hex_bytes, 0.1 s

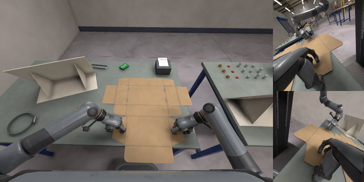R 247 653 198, -12 97 -20, -99 -11 6, 26, tips 16 15 109, 26 72 109, 6 44 75, -13 40 67. L -113 652 207, 11 97 -21, -99 11 0, 26, tips 16 -16 109, 26 -72 109, 6 -44 75, -13 -40 67. Base. Head 0 52. Camera 658, 0 79 61, 100 0 0

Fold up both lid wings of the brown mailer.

81482079E800800800E218008008008008008008008008008008008008157E279F800800800E327FF7E87F4800800800800800800800800800800800800800800
